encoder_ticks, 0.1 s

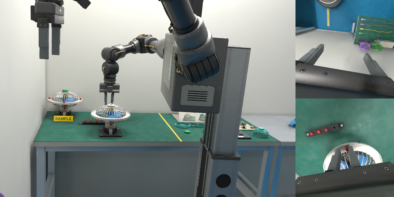R joints 101 75 -116 114 -74 -3 31, 383 -495 936, 0 3 -100, -99 -11 0, 22. L joints -30 147 39 89 -84 47 126, 497 391 1293, 0 0 -100, 0 100 0, 110. Torso joints 790. Base. Camera 300 1204 1368, -8 -97 -22, -100 6 7
3197,2906,724,3346,1209,2019,2402,22,1708,3721,2495,3060,1093,2580,3480,110,790,0,0,2048

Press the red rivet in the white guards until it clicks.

3188,2890,723,3338,1213,2006,2409,22,1710,3720,2497,3063,1092,2580,3484,110,790,0,0,2048
